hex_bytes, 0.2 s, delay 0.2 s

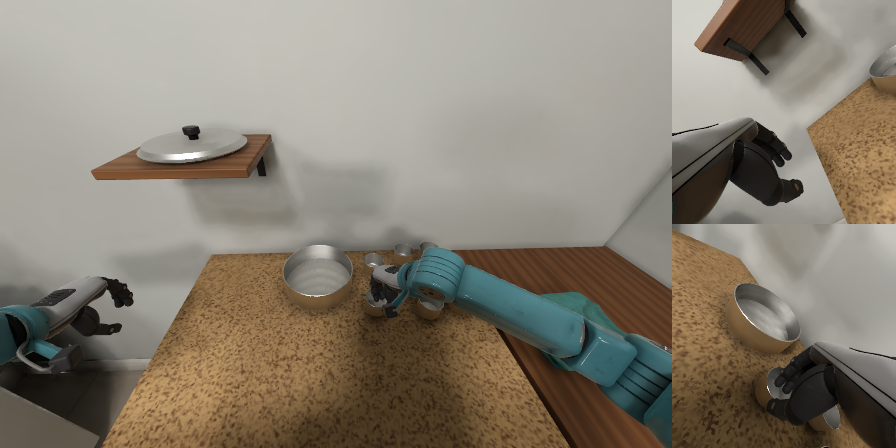R 112 482 353, 0 100 0, -37 0 93, 19, tips 15 30 124, 21 64 126, 4 64 125. L -406 392 261, -5 95 30, 17 30 -94, 31, tips 15 -24 124, 21 -70 126, 4 -70 125. Base. Head -3 35. Camera 1325, 0 58 82, 100 0 0

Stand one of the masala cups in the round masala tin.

7FD80184A800800800D1A7FE8127FF8008008008007E07FB800800800800800800AEA800800800800800800800800800800800800800800
